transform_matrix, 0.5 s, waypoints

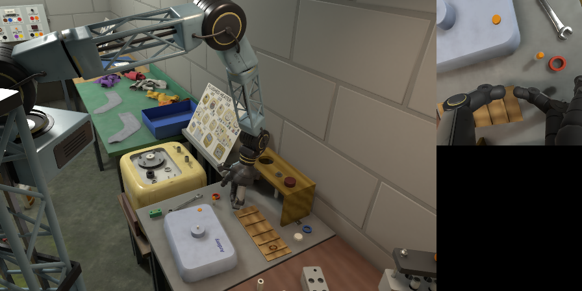R 468 -492 50, -25 20 -95, 93 31 -18, 13, tips 0 -19 158, 30 125 157, 0 17 160, -30 125 157. Camera -456 -644 878, 83 19 -52, 23 -97 0
matrix: -0.259 0.932 -0.252 0.468 0.929 0.312 0.199 -0.492 0.264 -0.183 -0.947 0.050; gripper: 0.013; thumb: 0.000 -0.019 0.158; index: 0.030 0.125 0.157; middle: 0.000 0.017 0.160; ring: -0.030 0.125 0.157

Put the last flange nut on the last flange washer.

matrix: -0.259 0.932 -0.252 0.468 0.929 0.312 0.199 -0.492 0.264 -0.182 -0.947 0.034; gripper: 0.012; thumb: 0.000 -0.018 0.158; index: 0.030 0.124 0.157; middle: 0.000 0.018 0.160
